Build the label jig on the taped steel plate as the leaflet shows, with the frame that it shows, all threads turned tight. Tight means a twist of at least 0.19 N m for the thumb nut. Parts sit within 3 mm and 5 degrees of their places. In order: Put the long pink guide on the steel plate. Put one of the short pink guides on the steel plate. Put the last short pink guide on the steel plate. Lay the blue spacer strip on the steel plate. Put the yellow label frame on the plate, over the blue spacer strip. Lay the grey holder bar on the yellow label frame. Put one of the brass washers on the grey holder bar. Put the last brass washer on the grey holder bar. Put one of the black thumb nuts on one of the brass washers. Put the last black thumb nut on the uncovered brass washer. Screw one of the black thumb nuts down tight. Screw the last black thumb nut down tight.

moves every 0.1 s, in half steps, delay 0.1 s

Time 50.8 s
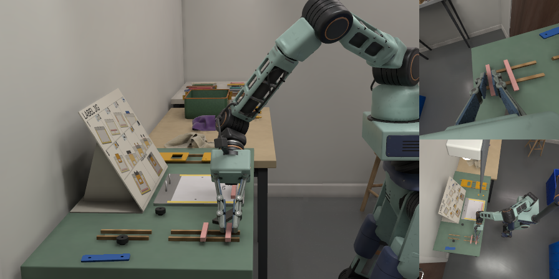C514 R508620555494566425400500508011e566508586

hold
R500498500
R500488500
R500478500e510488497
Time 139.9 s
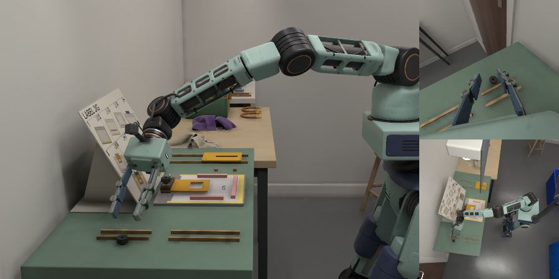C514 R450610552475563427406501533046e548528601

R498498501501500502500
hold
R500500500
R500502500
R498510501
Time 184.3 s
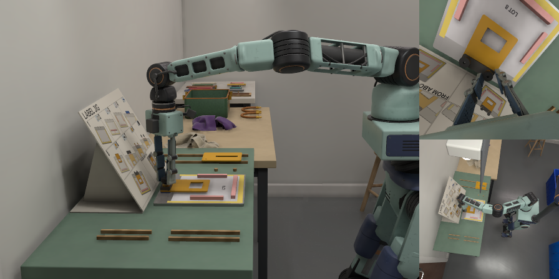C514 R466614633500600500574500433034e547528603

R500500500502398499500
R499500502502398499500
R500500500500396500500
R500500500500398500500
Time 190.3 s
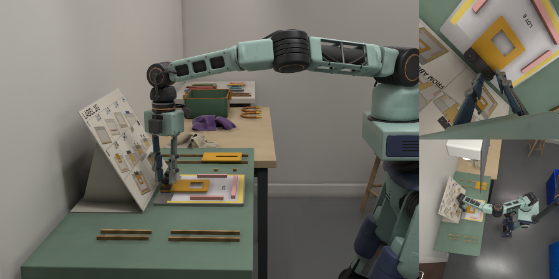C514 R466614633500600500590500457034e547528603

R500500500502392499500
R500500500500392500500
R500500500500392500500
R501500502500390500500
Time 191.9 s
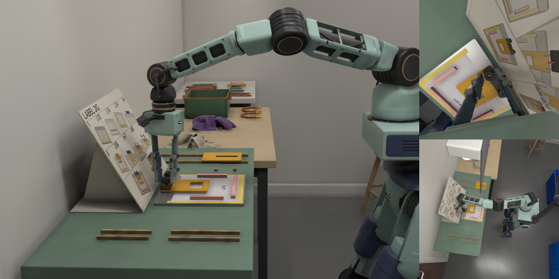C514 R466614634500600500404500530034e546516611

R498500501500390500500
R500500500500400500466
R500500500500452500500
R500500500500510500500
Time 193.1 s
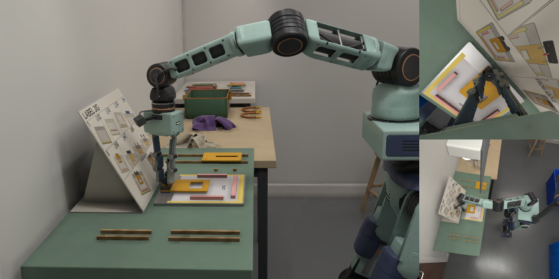C514 R466614633500600500421500561024e546518610

R502500499498606501500
R502500499498606501500
R502500499499608498500
R502500499499606498500
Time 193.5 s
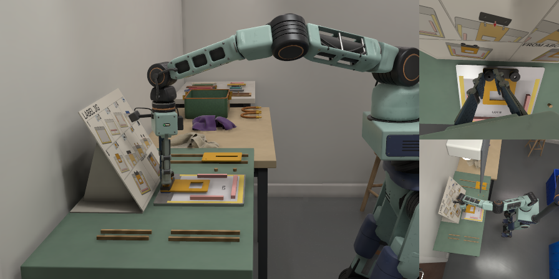C514 R466614634499600500488500599024e547520607

R502500499498606501500
R503500497498606501500
R501500498498606499500
R501500498498606499500
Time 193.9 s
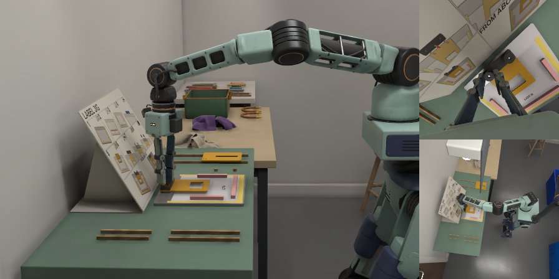C514 R466614634499600500564500577024e547523605

R501500498498608501500e500522487
R501500498500606500500
R501500498500604500500
R501500498498606501500
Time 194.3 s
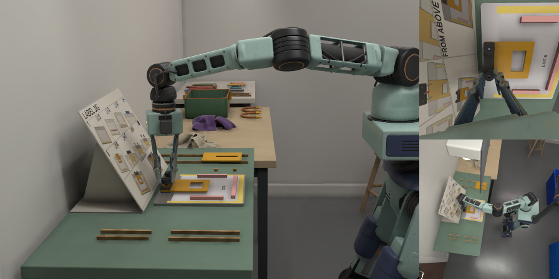C514 R466614634500600500600500508024e547527603

R500500500498606501500
R502500499498608499500
R502500499498608499500
R502500499498608499500
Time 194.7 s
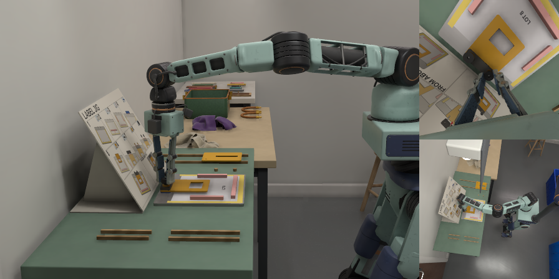C514 R466614634500600500575501434023e547530602

R502500499498606499500
R504502499498598499500
R504500499498562501500
hold
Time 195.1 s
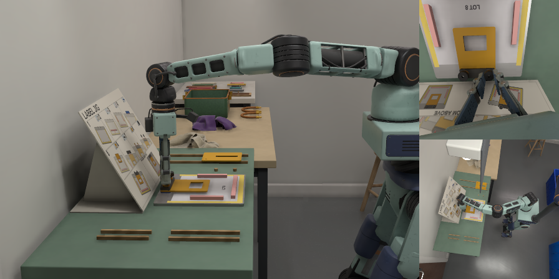C514 R466614634500600500507500400023e547531602

R503500497499504498500
hold
hold
R500500500500500500500
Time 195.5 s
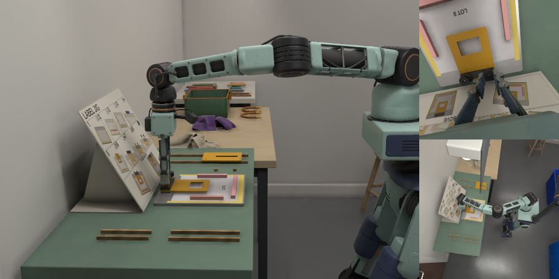C514 R466614634499600500496500400023e547532602

hold
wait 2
R501500498499452498511
R503500497499408498500
R503500497500392500500
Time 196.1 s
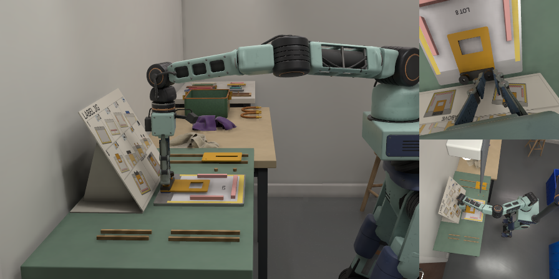C514 R466614634500600500509500400023e547531602

R500500500502392499500
R501500502502392499500
R499500502500394500500
R501500502500394500500
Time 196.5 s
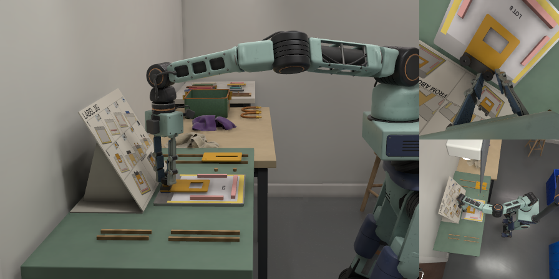C514 R466615633500600500578500438034e547529603

R500500500502394499500
R500500500502394499500
R498498501500394500500
R500500500500394500500
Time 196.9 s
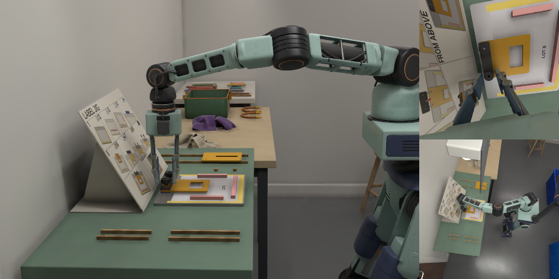C514 R466615633500600500599500513034e547526604

R500500500500394500500e501492504
R500500500501394502500
R500500500501394502500
R500500500502392499500
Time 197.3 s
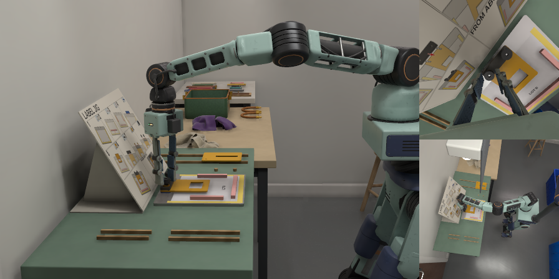C514 R466615633500600500560500580034e547524606

R500500500502394499500
R500500500500394500500
R501498502500394500500
R501500502500392500500
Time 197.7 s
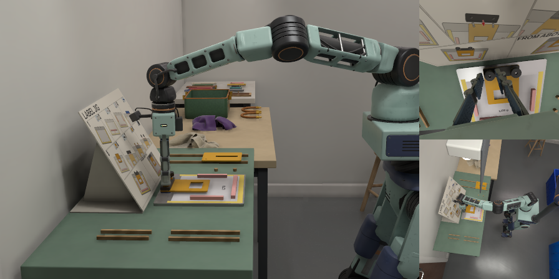C514 R466615633500600500483500599034e546520608

R500500500500392500500
R500500500502394499500
R500500500502394501500
R500500500500396500500
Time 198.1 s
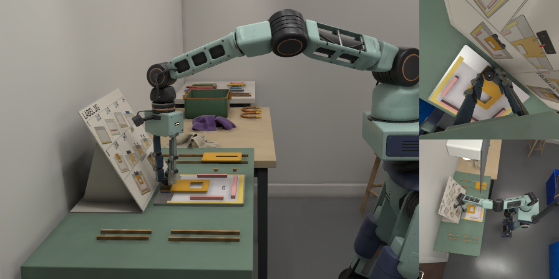C514 R466615633500600500417500556034e546517611

R500498500500394500500
R498500501500394500500
R500500500500394500500
R500500500500394500500
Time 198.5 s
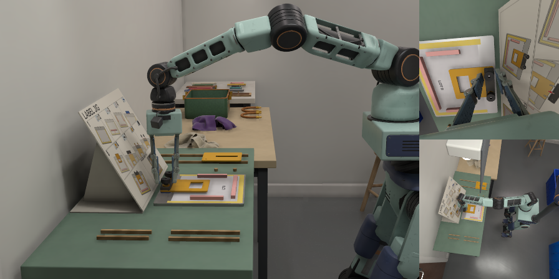C514 R466615634500600500402500480034e546514614

R500500500502402499466
R500500500500452500500
R500500500500510500500
R501500502500560500500
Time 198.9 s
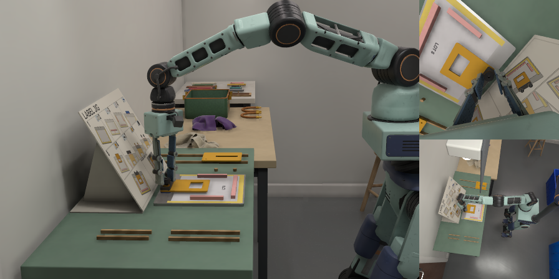C514 R466615633500600500432500426028e546512617

R500500500500590500500
R501500498500604500500
R501500498498604501500
R501500498498606501500
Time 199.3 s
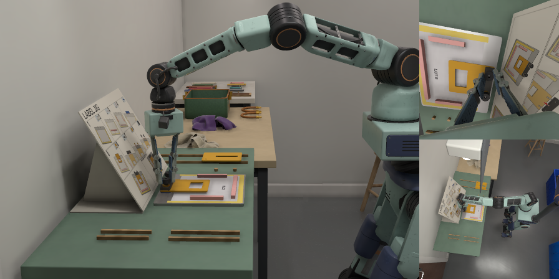C514 R466615634500600500403500476023e546514614

R499500498500604500500
R499500498500604500500
R499500498498604501500
R499500498498606501500
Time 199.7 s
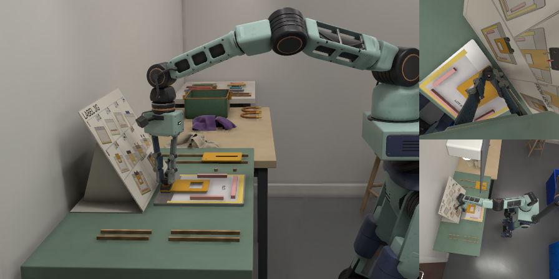C514 R466615634500600500414500551023e546517611

R499500498498604501500
R499500498498604501500
R499500498498604501500
R499500498498602501500
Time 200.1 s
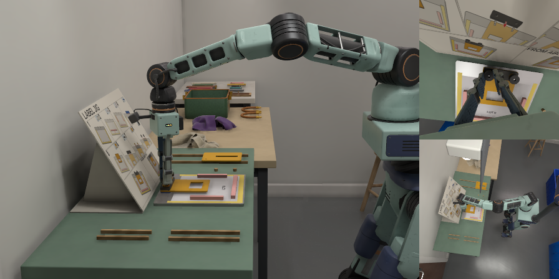C514 R466615634500600500477500597023e546520608

R499500498498604501500
R499500498498604501500
R501500498498604501500
R501500498498604501500
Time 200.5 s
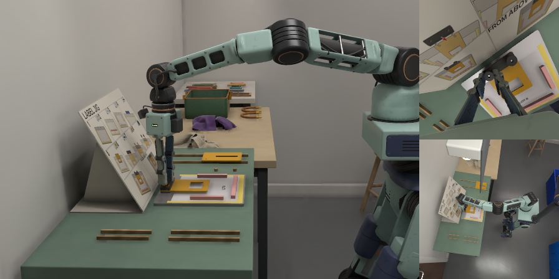C514 R466615634500600501552499585023e546523606

R501500498498604501500e501518489
R501500498498606501500
R501502498498604501500
R501502498498602501500
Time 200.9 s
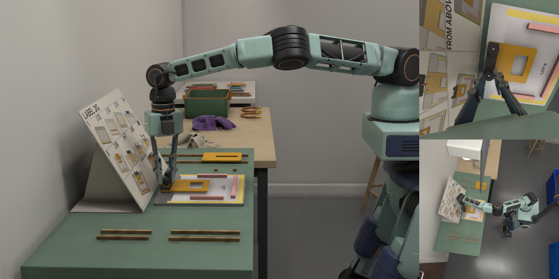C514 R466615634500600500597499523023e547527604

R501502498498604501500
R501502498498606501500
R501502498498604501500
R501502498500604500500
